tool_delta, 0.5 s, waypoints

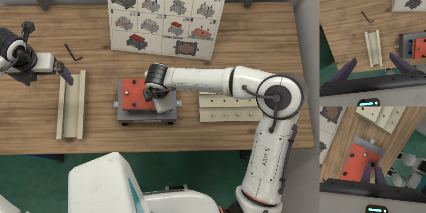R 0 946 251, 0 100 0, 32 0 -95, 14. L -352 866 305, 0 100 0, 100 0 2, 128. Base. Camera 1104, 1 97 25, 100 -1 0

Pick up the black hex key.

R500500480500500499507 L499500500 B500500500
